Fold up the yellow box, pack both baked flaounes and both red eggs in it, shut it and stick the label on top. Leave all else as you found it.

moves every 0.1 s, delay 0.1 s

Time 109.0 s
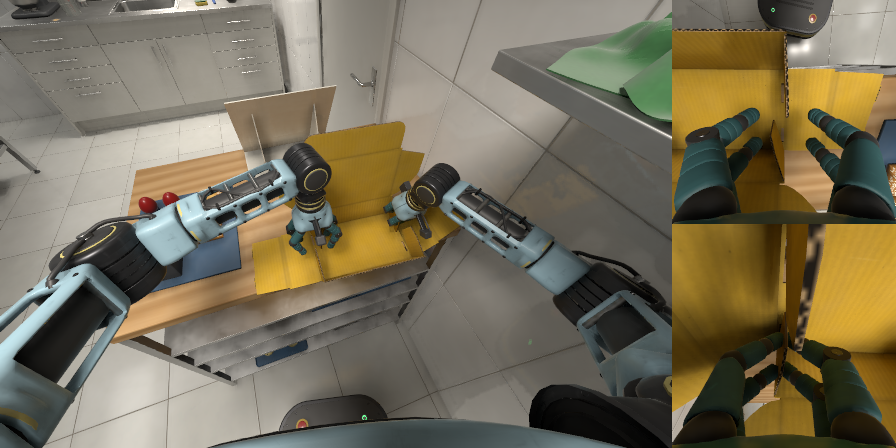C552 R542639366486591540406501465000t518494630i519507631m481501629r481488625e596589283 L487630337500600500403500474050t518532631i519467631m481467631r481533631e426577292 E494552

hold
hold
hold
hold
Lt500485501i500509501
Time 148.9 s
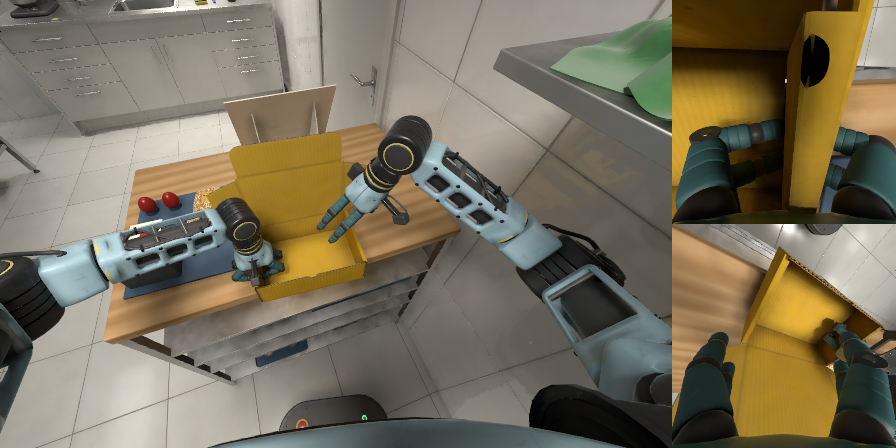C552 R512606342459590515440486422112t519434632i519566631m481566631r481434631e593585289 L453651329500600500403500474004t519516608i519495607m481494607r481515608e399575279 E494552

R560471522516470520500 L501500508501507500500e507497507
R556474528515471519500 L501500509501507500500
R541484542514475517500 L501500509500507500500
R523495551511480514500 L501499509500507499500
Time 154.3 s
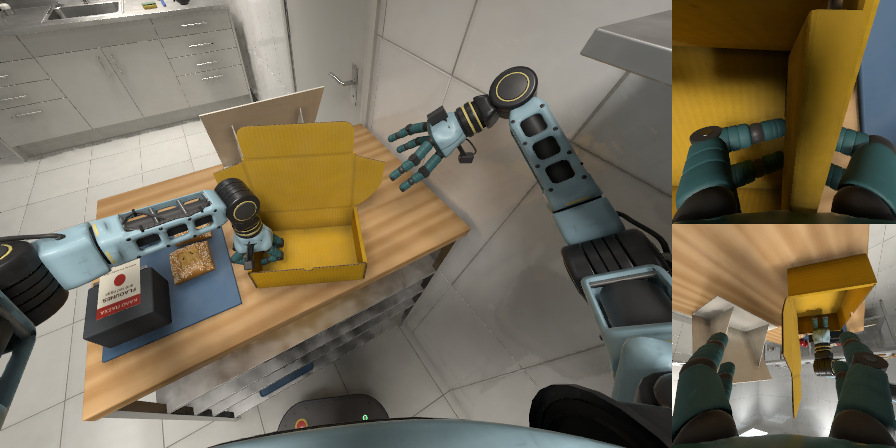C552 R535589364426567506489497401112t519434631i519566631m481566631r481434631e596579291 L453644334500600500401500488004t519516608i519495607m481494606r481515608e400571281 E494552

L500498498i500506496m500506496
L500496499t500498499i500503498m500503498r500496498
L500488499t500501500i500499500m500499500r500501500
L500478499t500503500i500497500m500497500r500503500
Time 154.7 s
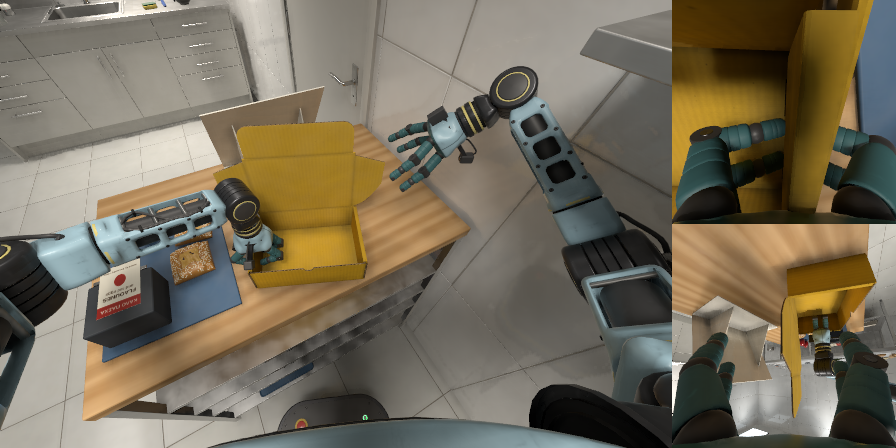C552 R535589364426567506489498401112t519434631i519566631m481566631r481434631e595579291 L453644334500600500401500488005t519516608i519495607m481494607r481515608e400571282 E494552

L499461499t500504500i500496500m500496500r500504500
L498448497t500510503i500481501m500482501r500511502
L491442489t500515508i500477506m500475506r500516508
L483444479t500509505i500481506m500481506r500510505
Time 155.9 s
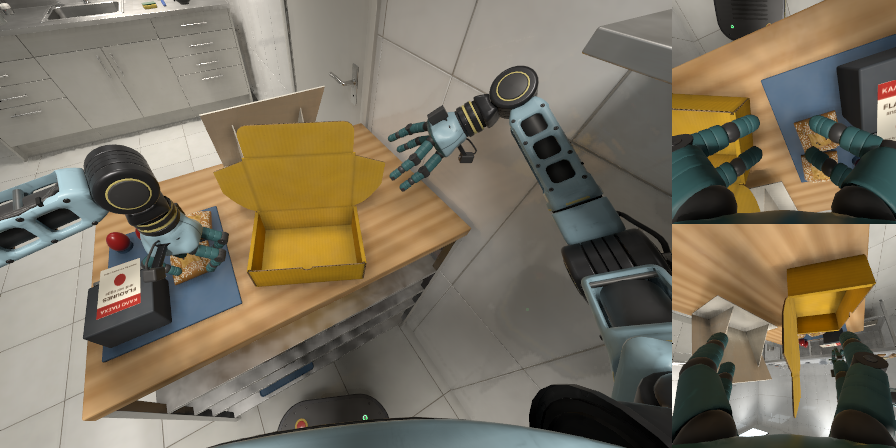C552 R535589364426567506489497401112t519434631i519566631m481566631r481434631e595579291 L429609309501600501401501488044t519530614i519470614m481470614r481530614e375554250 E494552

L457486450
L457486450
L457487450
L460487453
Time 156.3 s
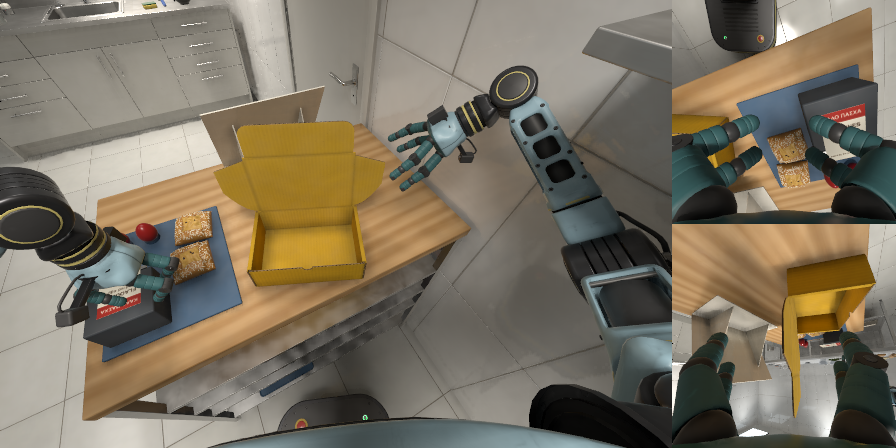C552 R535589364426567506489497401112t519434631i519566631m481566631r481434631e595579291 L415604292501600501401501488044t519530614i519470614m481470614r481530614e372549224 E494552

L472491467
L485495482
hold
hold
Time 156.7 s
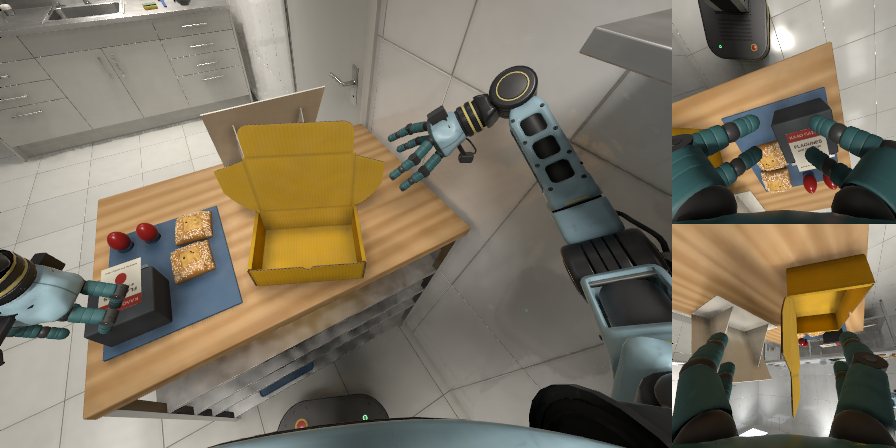C552 R535589364426567506489498401112t519434631i519566631m481566631r481434631e595579292 L405601283501600501401501488044t519530614i519470614m481470614r481530614e374547212 E494552

hold
hold
hold
hold
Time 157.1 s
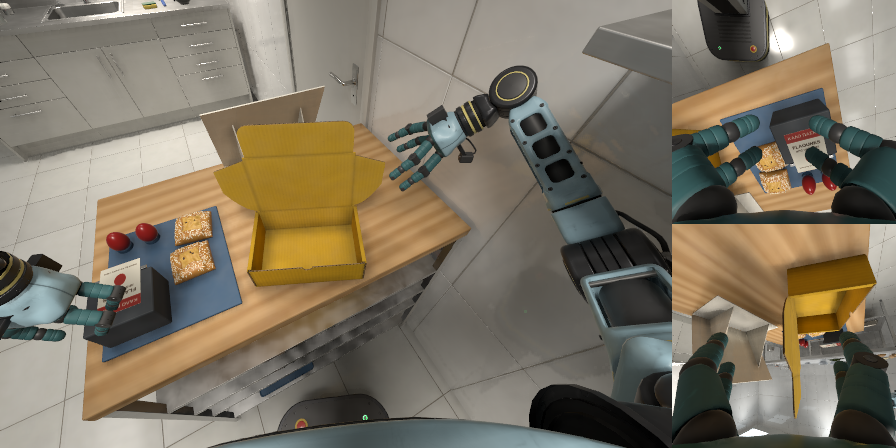C552 R535589364426567506489498401112t519434631i519566631m481566631r481434631e595579291 L405601282501600500401501488044t519530614i519470614m481470614r481530614e374547212 E494552

L501499498
hold
L501499498
hold
hold
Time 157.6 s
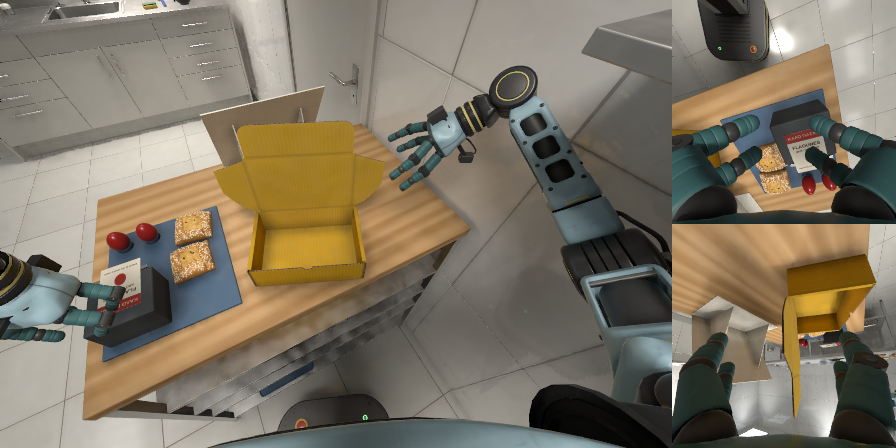C552 R535589364426567506489498401112t519434631i519566631m481566631r481434631e595579292 L405601282501600500401501488044t519530614i519470614m481470614r481530614e374547212 E494552

hold
Lm500499501r500501501
Lt500505506i500495506m500495506r500505506
Lt500516514i500484514m500484514r500516514
Lt500528516i500472516m500472516r500528516
Lt500527511i500471512m500471512r500529512
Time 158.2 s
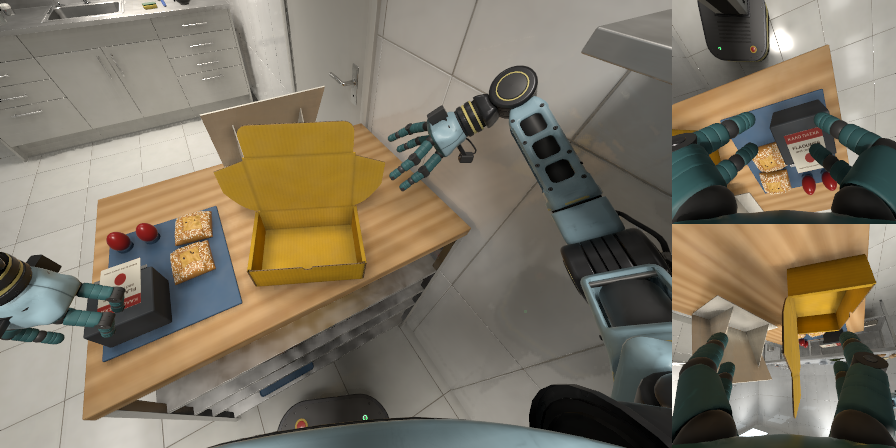C552 R535589364426567506489498401112t519434631i519566631m481566631r481434631e595579292 L405601282501600500401501488074t519546628i519456626m481456626r481544626e374547212 E494552

Lt500516504i500481505m500481505r500519505
Lt500509500i500489500m500489500r500511500
Li500495500
Li500497500m500497500r500503500
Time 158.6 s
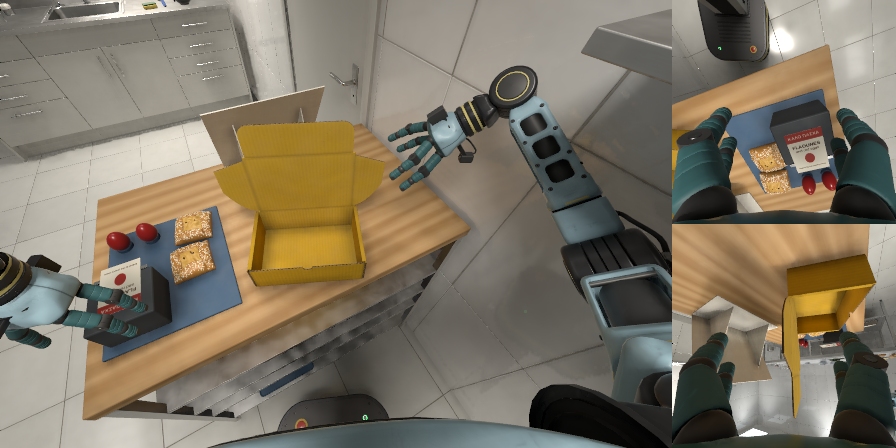C552 R535589364426567506489498401112t519434631i519566631m481566631r481434631e595579292 L405601282501600500401501488112t519565631i519435631m481435631r481565631e374547212 E494552

hold
L499500503502500501500
L495501513506500503500
L489502527513499507500
L483501544521500510500
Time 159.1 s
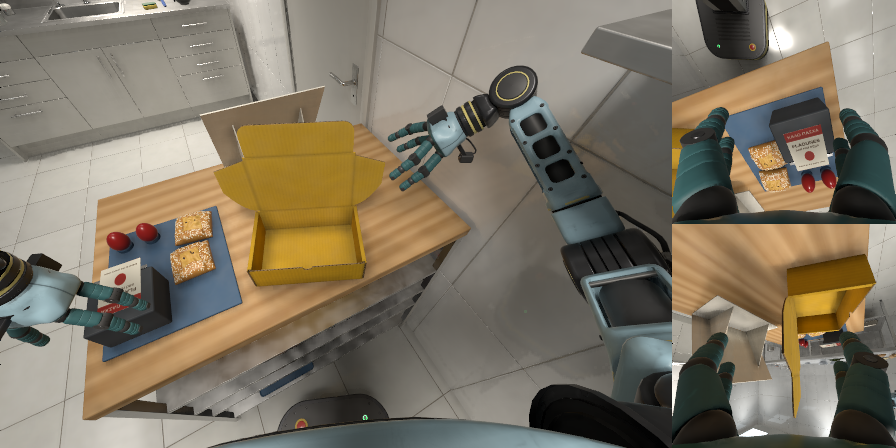C552 R535589364426567506489498401112t519434631i519566631m481566631r481434631e595579292 L405601283499600502401500488112t519566631i519434631m481434631r481566631e374547212 E494552

L479497560529502513500
L478489574537505516500
L482479584543509518500
L490468589547515519500
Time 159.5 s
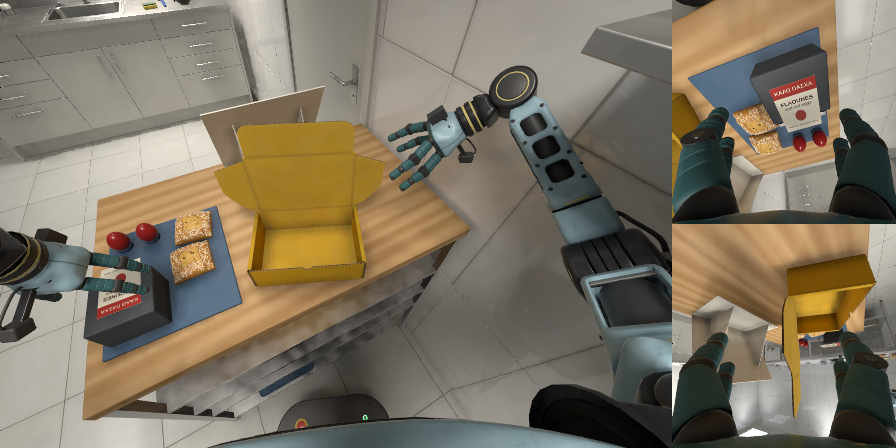C552 R535589364426567506489498401112t519434631i519566631m481566631r481434631e595579292 L398601303487594531401490488112t519566631i519434631m481434631r481566631e373547216 E494552

L504458587548522519500
L521452579548529519500
L539448567546536519500
L555436554545542519500
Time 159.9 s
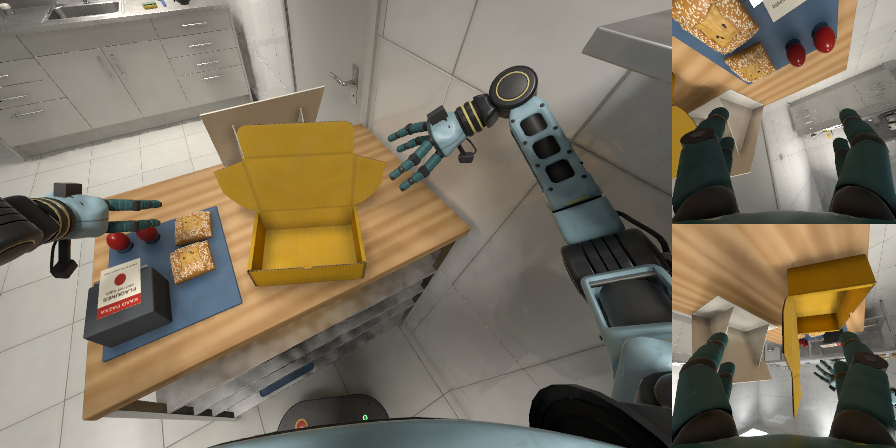C552 R535589364426567506489498401112t519434631i519566631m481566631r481434631e595579291 L399586337484555582405469503112t519566631i519434631m481434631r481566631e372550225 E494552

L564424539543546519500
L567421522540546520500
L563431506534543520500
L554445495528538519500
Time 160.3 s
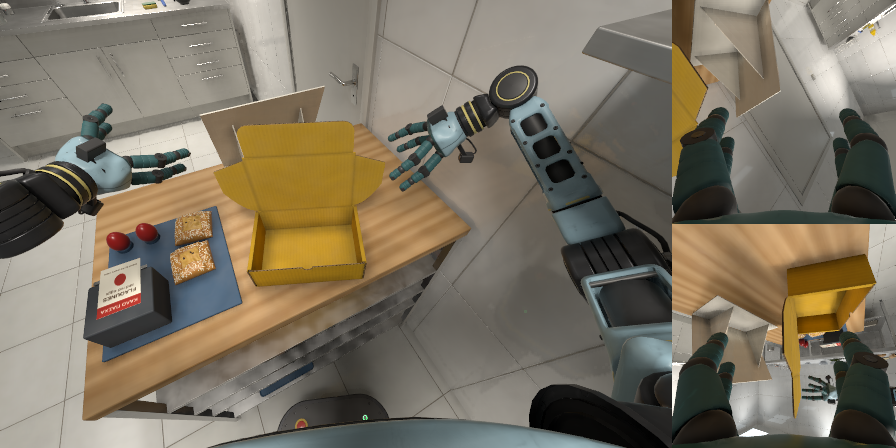C552 R535589364426567506489498401112t519434631i519566631m481566631r481434631e595579291 L418564351519516597420446525112t519566631i519434631m481434631r481566631e371551229 E494552

L539449490523530515500
L524450489518521509500
L513458491513513504500
L506473494508507502500
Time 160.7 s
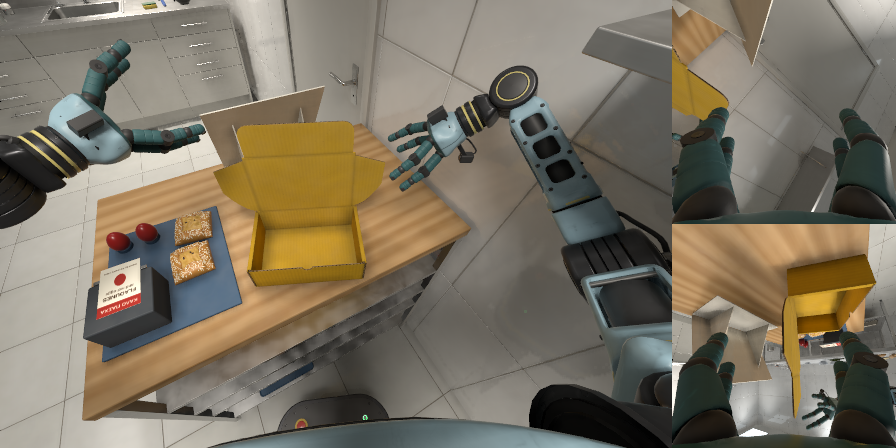C552 R535589364426567506489498401112t519434631i519566631m481566631r481434631e595579291 L434543348555495583444423532112t519566631i519434631m481434631r481566631e371551232 E494552

hold
hold
L501498499
hold
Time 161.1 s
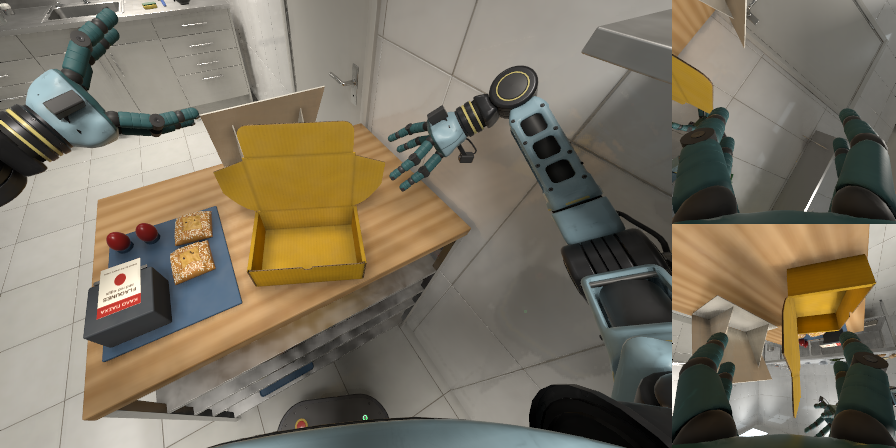C552 R535589364426567506489498401112t519434631i519566631m481566631r481434631e595579291 L435539347558491581447421530112t519566631i519434631m481434631r481566631e371551233 E494552

hold
L501499498
L506500496502503503500
L514502492505509508500
L525508486508517516500
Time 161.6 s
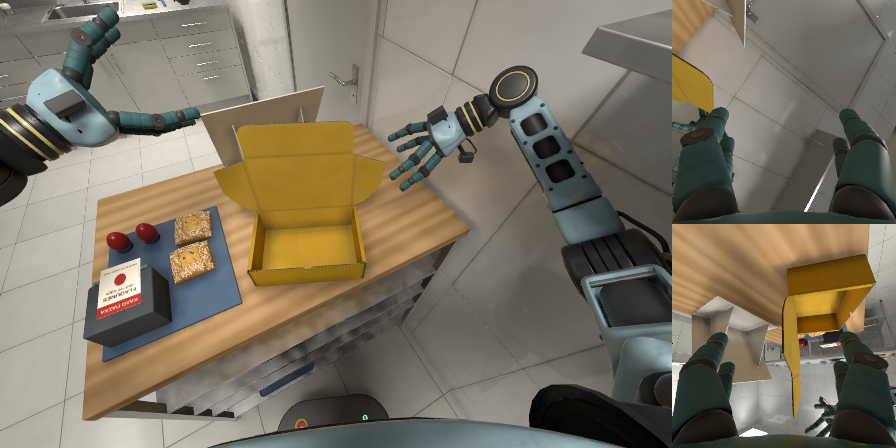C552 R535589364426567506489498401112t519434631i519566631m481566631r481434631e595579291 L437539346561492578450419530112t519566631i519434631m481434631r481566631e372551233 E494552

L534518480510524525500
Re498500501 L537534473510530534500e502507518
L531554469508534543500e503510521
L516575468503535551500e504512523
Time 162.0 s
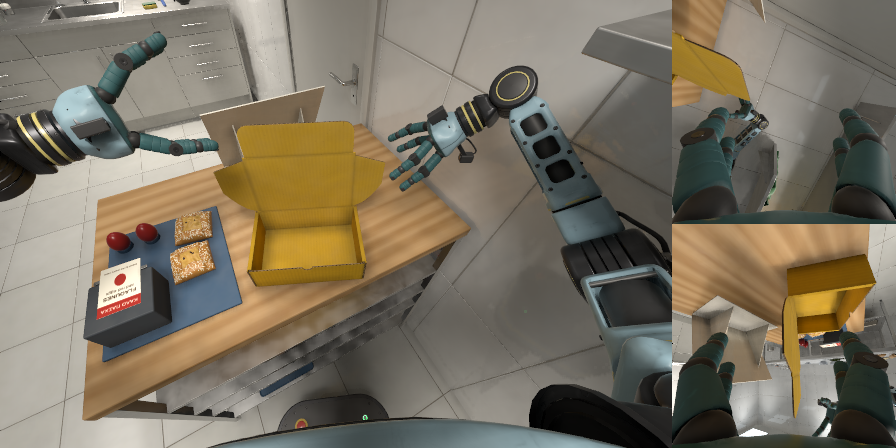C552 R535589364426567506489498401112t519434631i519566631m481566631r481434631e595579291 L449549338583510555492405529112t519566631i519434631m481434631r481566631e372553238 E494552

L494590470498533557500e505512525
L467597475492528562500e506513526
L443593480487521564500e506513524
L424580485484513563500e507510525
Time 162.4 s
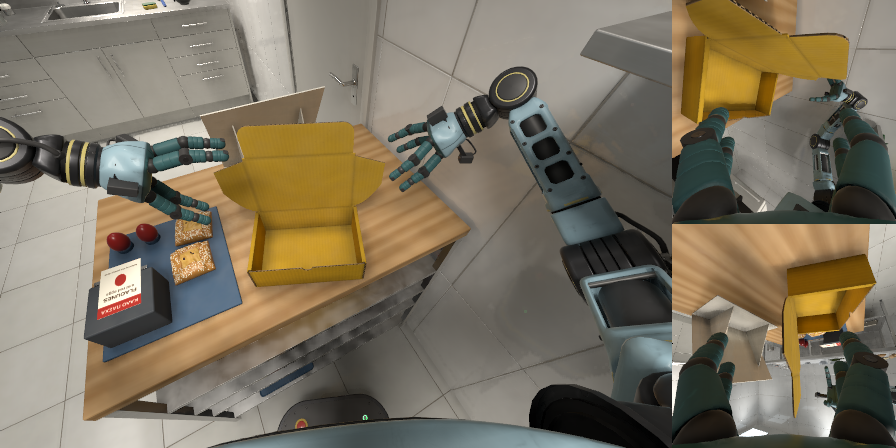C552 R535589364426567506489498401112t519434631i519566631m481566631r481434631e595579291 L442582328571567524562425524112t519566631i519434631m481434631r481566631e373557245 E494552

L416561488483506559500e507511522
L418541489483501552500e507510520
L430524489485497543500e507509518
L447511491489495533500e506507515
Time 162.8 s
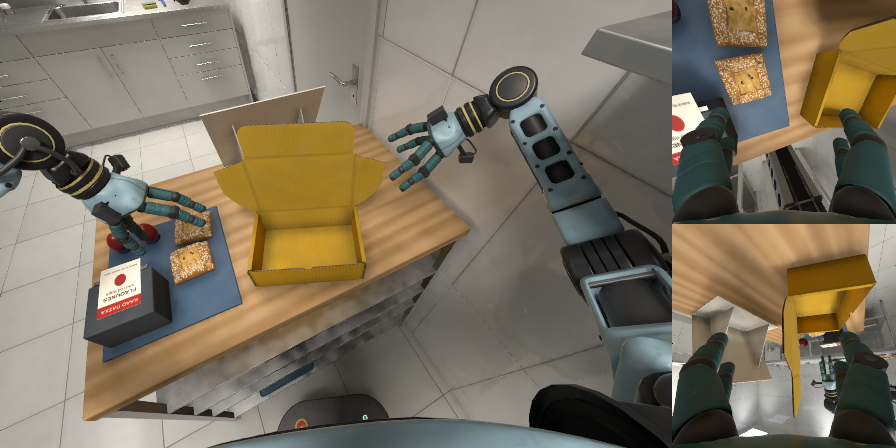C552 R535589364426567506489498401112t519434631i519566631m481566631r481434631e595579291 L413600324519598506594480529112t519566631i519434631m481434631r481566631e375560251 E494552

L467504493493496522500
L483501496
hold
hold
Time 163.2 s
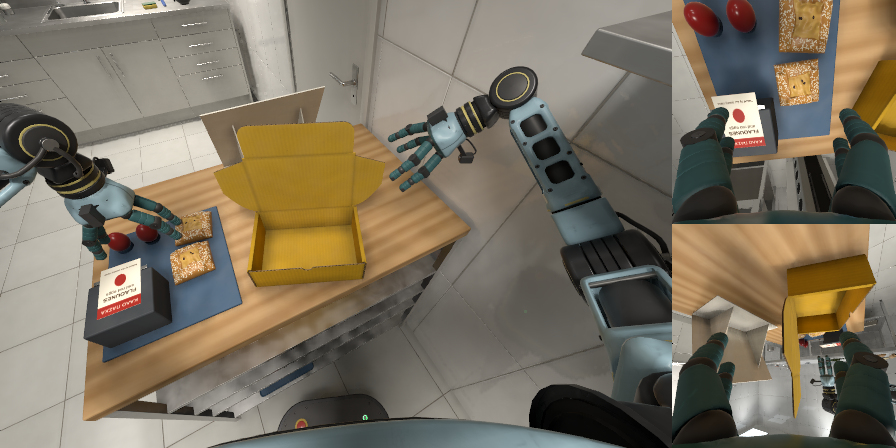C552 R535589364426567506489498401112t519434631i519566631m481566631r481434631e595579291 L404602323501600500594499533112t519566631i519434631m481434631r481566631e376561252 E494552

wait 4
L501499499
hold
hold
L501500502t500499500i500501500m500501500r500499500
L500505516t500495500i500505500m500505500r500495500
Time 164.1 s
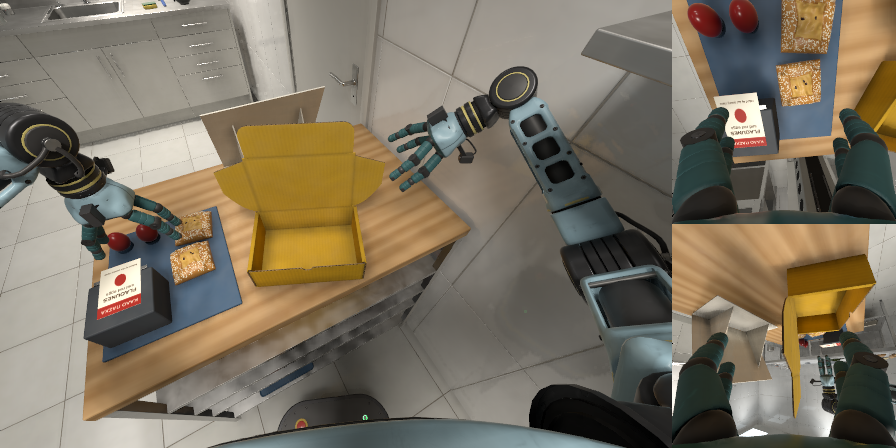C552 R535589364426567506489498401112t519434631i519566631m481566631r481434631e595579291 L404602323500600500594500533112t519566631i519434631m481434631r481566631e376561253 E494552

L499511533500501500500t500495500
L498515545t500496500
L498516550t500498501i500503501m500503501r500497501
L498516551501501501500t500493501i500510502m500510502r500490502
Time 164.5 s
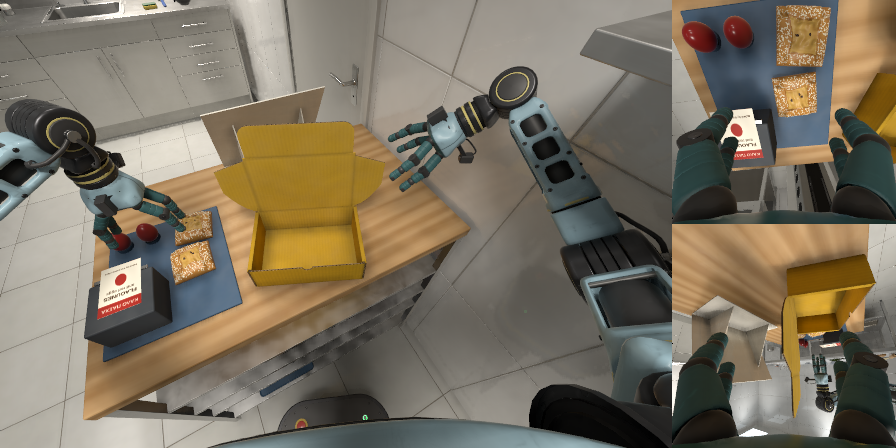C552 R535589364426567506489498401112t519434631i519566631m481566631r481434631e595579291 L404605334501600499595500532105t519560631i519439632m481439632r481561632e382564264 E494552

L498515551t500498501i500503501m500503501r500497501
L498515551t500495501i500507502m500507502r500492502
L498514548502501501500t500504499i500496498m500496498r500504498
L498510533
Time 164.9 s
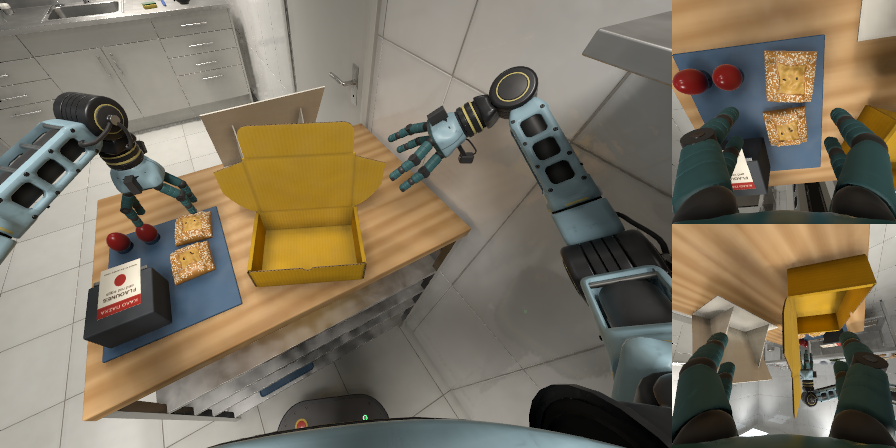C552 R535589364426567506489498401112t519434631i519566631m481566631r481434631e595579291 L403611352501600499595500532095t519556632i519445633m481445633r481555633e394564279 E494552

L499505516i500495498
hold
hold
hold
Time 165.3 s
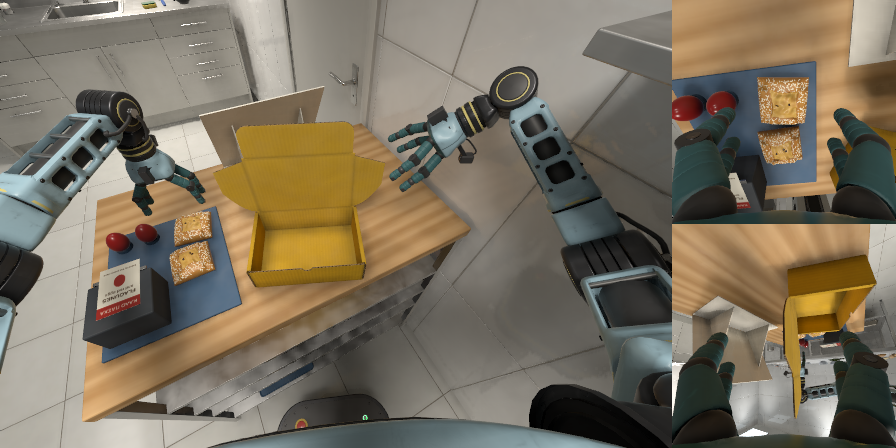C552 R535589363426567506489498401112t519434631i519566631m481566631r481434631e595579291 L403613358500600500595500531103t519560631i519441631m481440631r481560631e397564281 E494552

L500499499
L500508499500500500500
L500525499
L499540497
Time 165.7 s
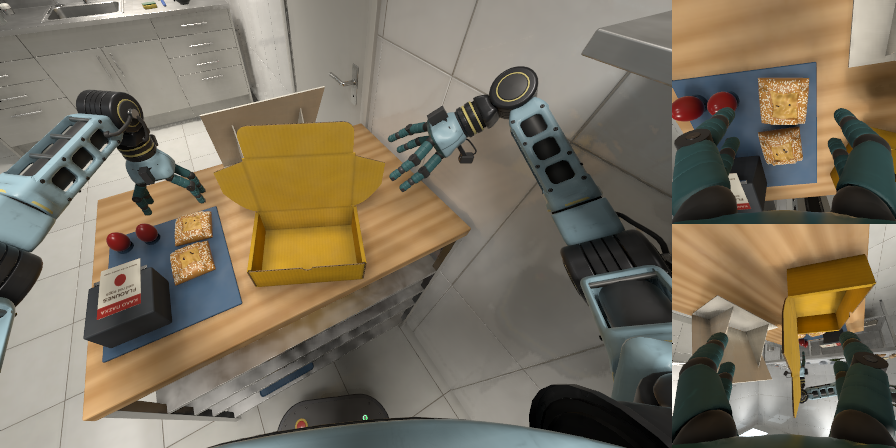C552 R535589364426567506489497401112t519434631i519566631m481566631r481434631e595579291 L403614358500600500595500531104t519560631i519441631m481440631r481560631e398565282 E494552

L499547497
L499544497
L500537498
L500530498
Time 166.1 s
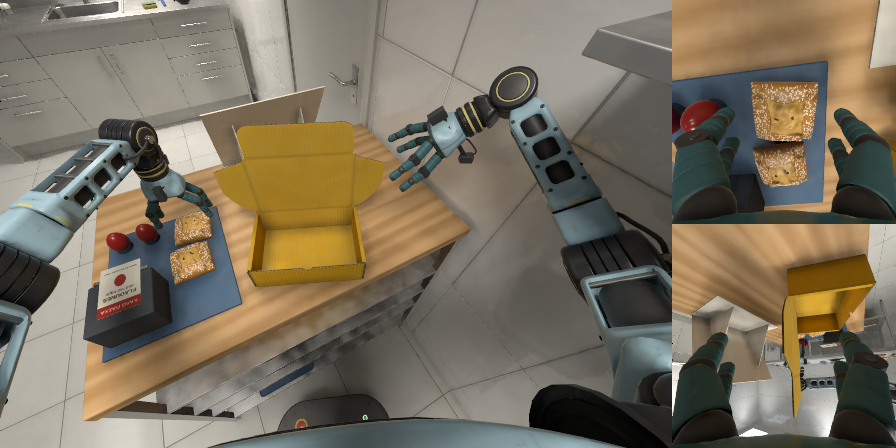C552 R535589364426567506489498401112t519434631i519566631m481566631r481434631e595579291 L402628358500600500595500531104t519560631i519440631m481440631r481560631e399569281 E494552

L501524499
L500518498
hold
hold
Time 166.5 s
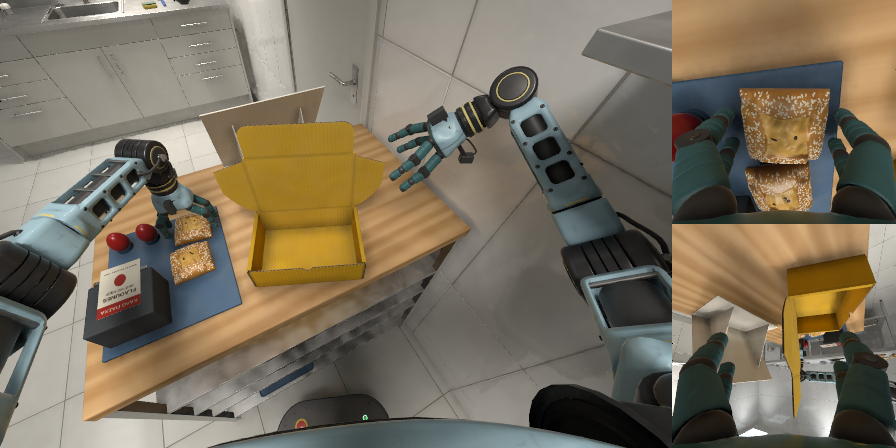C552 R535589364426567506489498401112t519434631i519566631m481566631r481434631e595579291 L402638358500600500595500531104t519560631i519440631m481440631r481560631e401573282 E494552

hold
hold
Lt500488500i500511500m500512500r500488500
hold
Lt500489500i500511500m500512500r500488500
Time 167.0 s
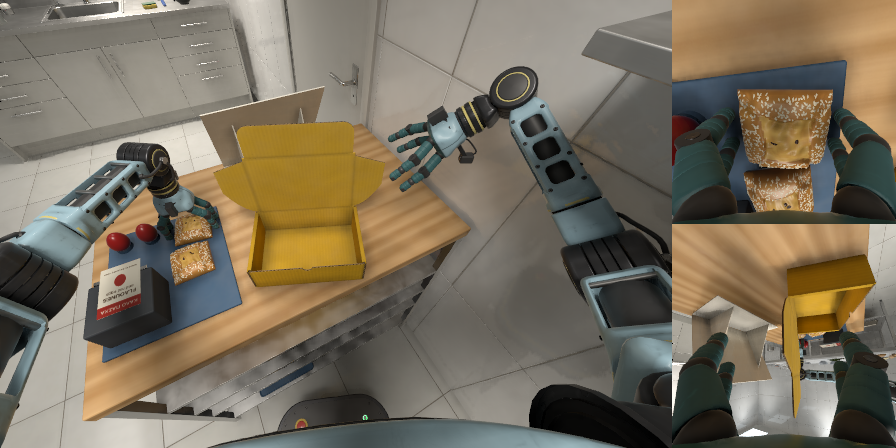C552 R535589364426567506489498401112t519434631i519566631m481566631r481434631e595579291 L402638358500600500595500531093t519554631i519445632m481445631r481555631e401573282 E494552

Lt500501500i500499500m500501500r500499500
Lt500497501i500505501m500506501r500495501
Lt500493501i500511502m500512502r500489502
Li500512501
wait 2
L501493499
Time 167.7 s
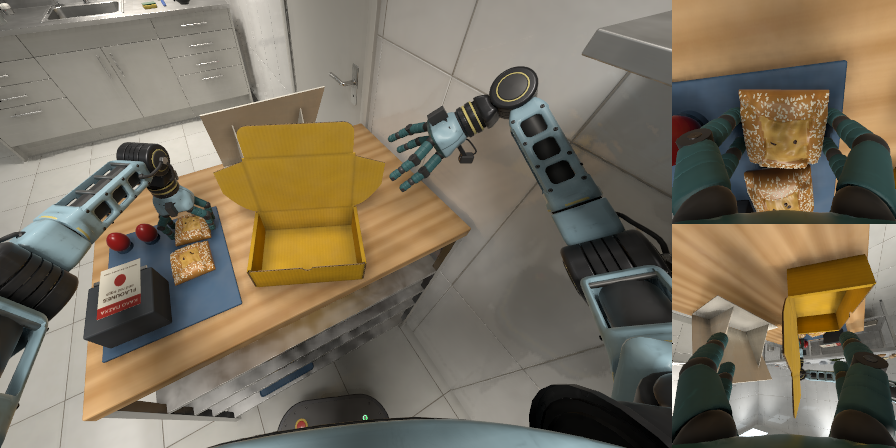C552 R535589364426567506489497401112t519434631i519566631m481566631r481434631e595579291 L402638358500600500595500531083t519549632i519450632m481451632r481549632e401573282 E494552

L501486499i500508501
L500481499
L500479498
L500476498m500507500r500492500
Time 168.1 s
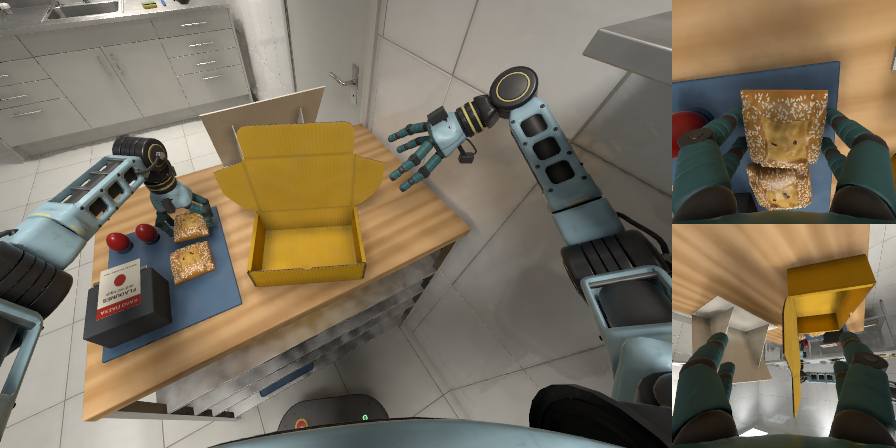C552 R535589363426567506489497401112t519434631i519566631m481566631r481434631e595579291 L402634358500600500595500531081t519548632i519452632m481452632r481548632e400572281 E494552

L500472498
L501466498
L501460497
L506454492500501500500
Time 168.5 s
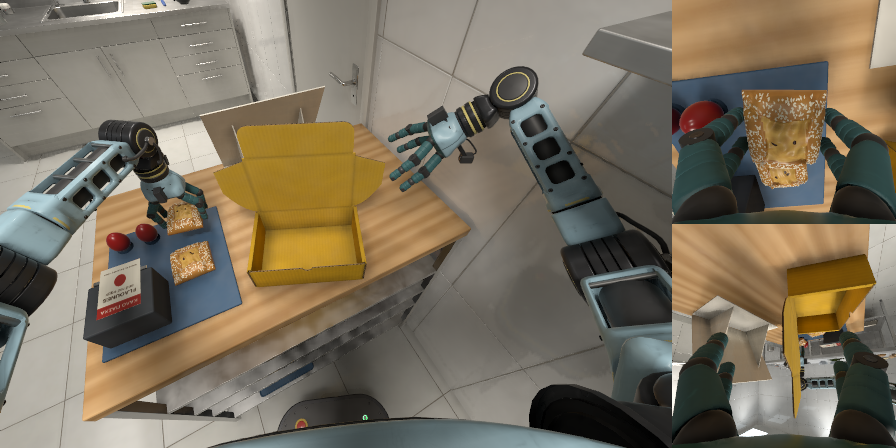C552 R535589363426567506489497401112t519434631i519566631m481566631r481434631e595579291 L402623358500600500595500531079t519547632i519453632m481453632r481547632e398567280 E494552

L512452486500502500500
L524461472499503500500
L534474460499504500500
L543488451499505500500
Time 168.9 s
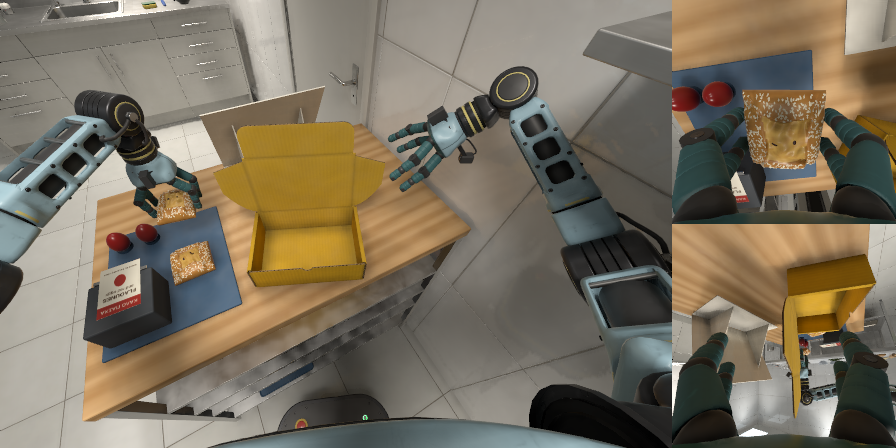C552 R535589363426567506489497401112t519434631i519566631m481566631r481434631e595579291 L409610351499600501596500528078t519547632i519453632m481454632r481547632e391565276 E494552

L548496448499505499500
L554500453499505499500
L559502462498505499500
L565502476498505499500
